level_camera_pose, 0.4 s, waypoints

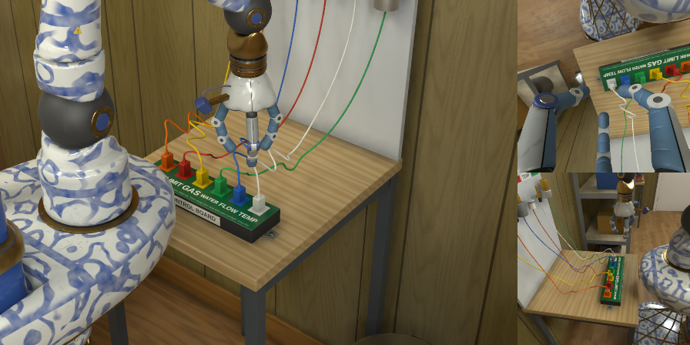R -17 785 1234, 0 100 0, -13 0 99, 48, tips 0 -32 147, 28 16 147, -28 16 147. Camera 1717, 0 56 83, 100 0 0
R496696558500600500487500599048t500500500i500500500m500500500

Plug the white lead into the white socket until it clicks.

done
